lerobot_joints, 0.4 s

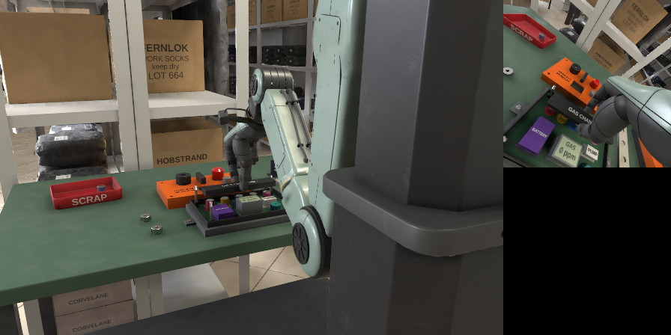R joints 4 0 130 5 -94 -6, 525 2 72, 0 0 -100, 100 6 0, 13, tips 20 33 148, 21 77 149, 9 54 76, -13 52 68. Torso joints 661. Base. Camera -326 281 367, 90 -33 -28, -34 -94 0
{"j1.pos": 4.5, "j2.pos": 0.2, "j3.pos": 130.2, "j4.pos": 4.9, "j5.pos": -93.5, "j6.pos": -6.0, "grip.pos": 12, "thumb_x.pos": 19.6, "thumb_y.pos": 33.0, "thumb_z.pos": 148.3, "index_x.pos": 20.7, "index_y.pos": 76.8, "index_z.pos": 149.5, "middle_x.pos": 8.5, "middle_y.pos": 54.2, "middle_z.pos": 75.7, "ring_x.pos": -13.4, "ring_y.pos": 52.2, "ring_z.pos": 67.7, "t1.pos": 661.0, "forward.pos": 0.0, "left.pos": 0.0, "turn_left.pos": 0.0}

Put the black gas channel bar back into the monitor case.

{"j1.pos": 4.1, "j2.pos": -0.1, "j3.pos": 130.0, "j4.pos": 4.3, "j5.pos": -93.0, "j6.pos": -5.8, "grip.pos": 0, "thumb_x.pos": 20.4, "thumb_y.pos": 45.7, "thumb_z.pos": 145.2, "index_x.pos": 22.4, "index_y.pos": 64.7, "index_z.pos": 146.2, "middle_x.pos": 8.5, "middle_y.pos": 53.4, "middle_z.pos": 76.2, "ring_x.pos": -13.4, "ring_y.pos": 52.2, "ring_z.pos": 67.7, "t1.pos": 660.9, "forward.pos": 0.0, "left.pos": 0.0, "turn_left.pos": 0.0}
